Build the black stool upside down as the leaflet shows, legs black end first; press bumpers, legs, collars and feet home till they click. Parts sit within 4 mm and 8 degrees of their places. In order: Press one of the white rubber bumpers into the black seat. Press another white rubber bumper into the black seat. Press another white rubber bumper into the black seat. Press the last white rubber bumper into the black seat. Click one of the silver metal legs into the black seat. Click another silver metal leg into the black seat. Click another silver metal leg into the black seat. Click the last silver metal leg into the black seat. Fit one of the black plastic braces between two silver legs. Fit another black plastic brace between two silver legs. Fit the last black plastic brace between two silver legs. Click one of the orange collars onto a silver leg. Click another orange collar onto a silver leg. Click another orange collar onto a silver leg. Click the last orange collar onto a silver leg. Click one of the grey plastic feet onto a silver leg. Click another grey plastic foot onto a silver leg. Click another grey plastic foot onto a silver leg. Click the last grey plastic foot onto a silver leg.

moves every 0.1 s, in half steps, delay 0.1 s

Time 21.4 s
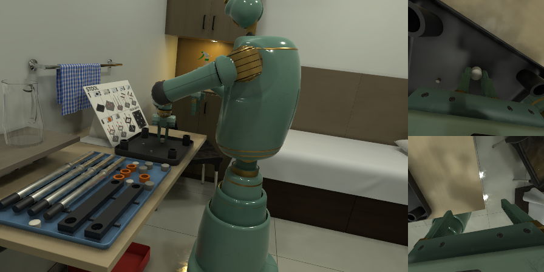C517 R495584637499600500519500598110e559559654 L461612570502600498600498507024e467539502

L500506500
hold
hold
L500502500
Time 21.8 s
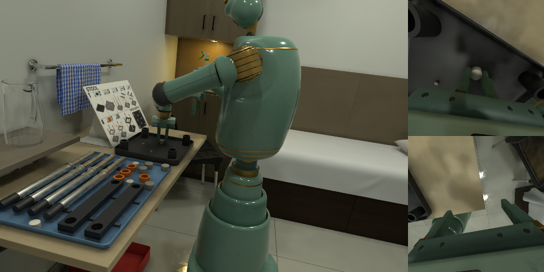C517 R495584637499600500519500598110e559559654 L461613570502600498600498507024e467540502

L500506500
L500512500
L500518500
L500522500
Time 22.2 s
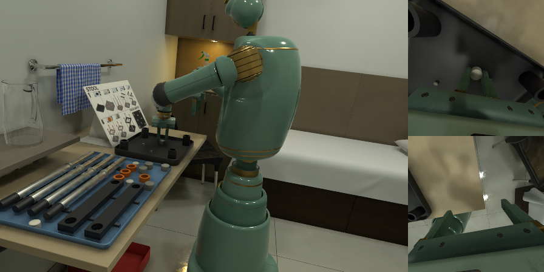C517 R495584637499600500519500598110e559559654 L461614570502600499600498507025e468540502

L500524500
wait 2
L500516500
L500506500
L500500500
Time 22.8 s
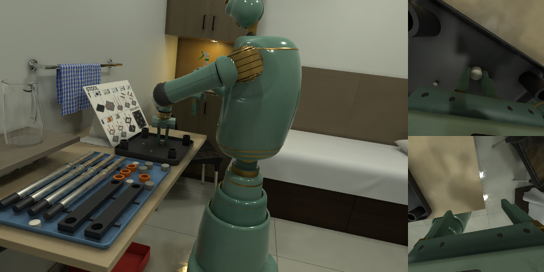C517 R495584637499600500519500598110e559559654 L461614570502600499600498507025e468540502

L500494500
L500492500
hold
hold
L501498502
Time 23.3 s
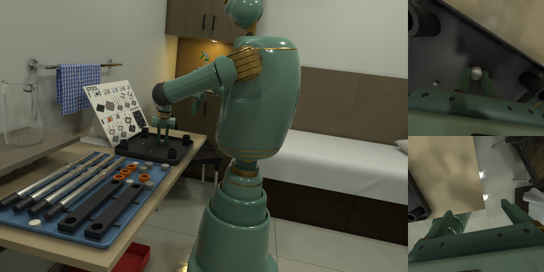C517 R495584637499600500519500598110e559559654 L461614570502600499600498507025e467540502

L500502500500500500517
hold
L502500499
hold
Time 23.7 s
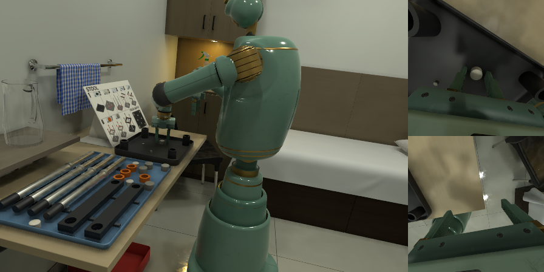C517 R495584637499600500519500598110e559559654 L461614570502600499600498508042e468540502

hold
L502492499
L502480499
L500458500
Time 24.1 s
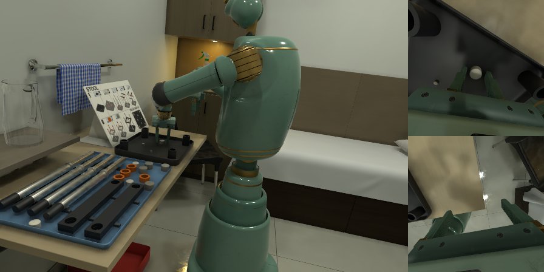C517 R495584637499600500519500598110e559559654 L461613570502600499600498507042e467540502

L499440498
L497430483500502500500
L492430463
L485446436500504500500e474474434
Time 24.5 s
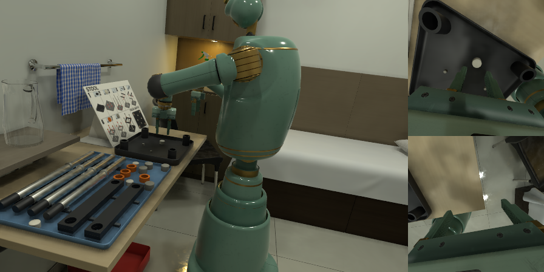C517 R495584637499600500519500598110e559559654 L460599567501600499600499506042e463533499

L480468412499506498500
L476488398499506498500
L474498394499506498500
L475504392499506498500
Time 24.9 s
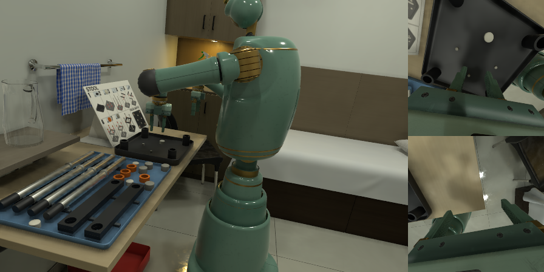C517 R495584637499600500519500598110e559559654 L456593548502600499600498503042e459528480

L474506390500508500500
L474508390500508500500
L476508389497506499500
L475508392497506499500
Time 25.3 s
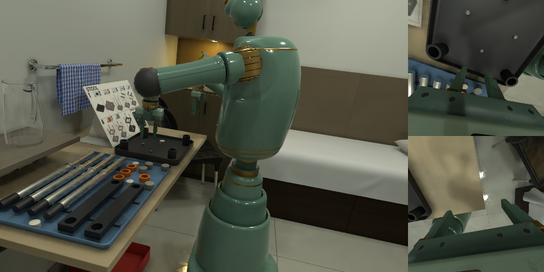C517 R495584637499600500519500598110e559559654 L451594524502600500600498497042e462525457

L477512399499508498500
L483524417499506498500
L487538435498504501500
L492538463498502501500
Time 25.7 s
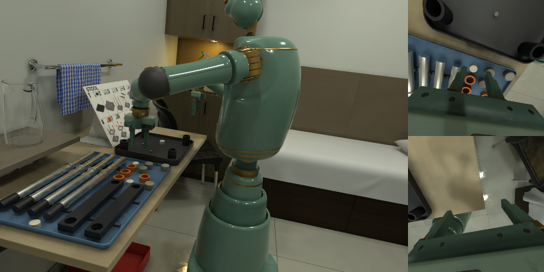C517 R495584637499600500519500598110e559559654 L447599503503600500600497492042e469523440

L497530483
L499516494
L502504499
hold
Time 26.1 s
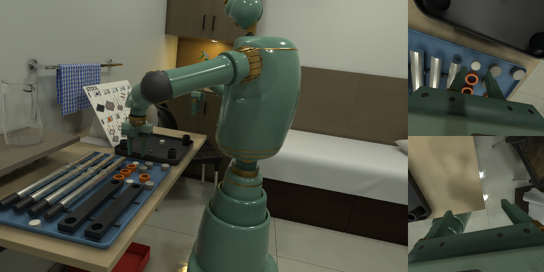C517 R495584637499600500519500598110e559559654 L446604500503600499600497492042e471525438

hold
L498514501
L497530499
L499540498
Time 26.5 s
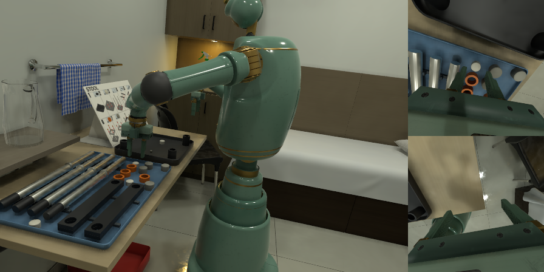C517 R495584637499600500519500598110e559559654 L446606500503600499600497492042e471526438

L500540500
L500532500
L502522499
L503510501
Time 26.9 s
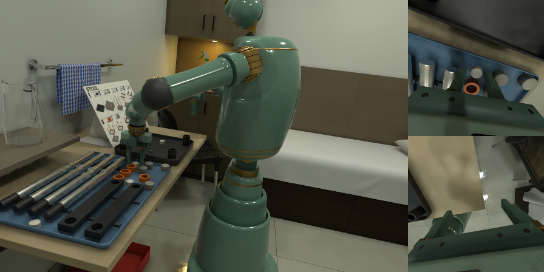C517 R495584637499600500519500598110e559559654 L446614500503600499600497492042e471530440

hold
hold
L500500500500502500460
L500500500500502500460
L500498500500500500460
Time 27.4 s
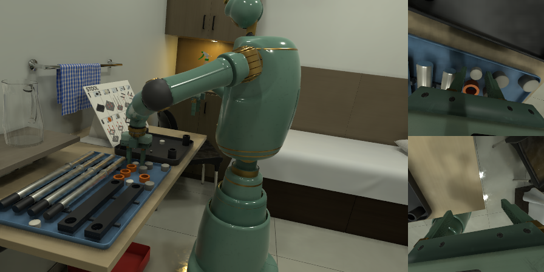C517 R495584637499600500519500598110e559559654 L446615500503600499600497491042e471531441

L500498500500500500490
L502500499500500500490
L502500499500500500490
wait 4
L500490500
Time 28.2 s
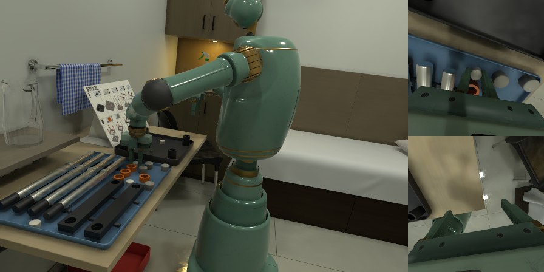C517 R495584637499600500519500598110e559559654 L446615500503600499600497491024e471531441

L500478500
L499460503
L500448507
L497446523
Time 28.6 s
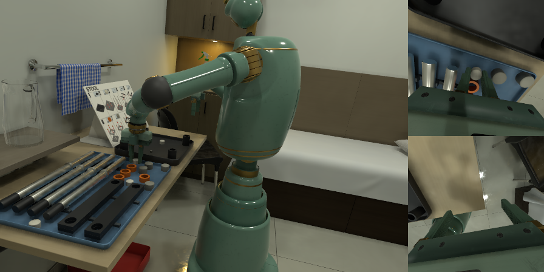C517 R495584637499600500519500598110e559559654 L446610500502600499600498491024e471528440

L495446543500502500500
L494452569500504500500
L494460587500506500500
L494470595500506500500e468502579
